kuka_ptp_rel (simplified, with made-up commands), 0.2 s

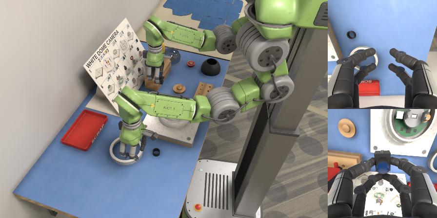R joints -20 -28 78 63 119 149 53, 425 -74 176, -1 0 -100, 8 100 0, 23, tips 18 -18 146, 18 21 146, -18 5 146, -18 -4 146. L joints 20 -27 78 60 57 -144 -68, 433 326 170, 0 0 -100, 26 97 0, 27, tips 19 22 147, 18 -22 146, -18 -21 146, -18 22 147. Torso joints 836. Base. Camera 252 927 1042, 9 -68 -72, -99 -15 2

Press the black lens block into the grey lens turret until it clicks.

R: PTP_REL {A1 0.14, A2 0.21, A3 -0.17, A4 -0.12, A5 0.13, A6 -0.09, A7 -0.04}
R: GRIP(8.3)
L: PTP_REL {A1 -0.17, A2 0.24, A3 -0.10, A4 -0.20, A5 -0.08, A6 0.03, A7 0.12}
L: GRIP(27.5)
SET_base({forward -27.5, left 49.6, turn_left -2.94})
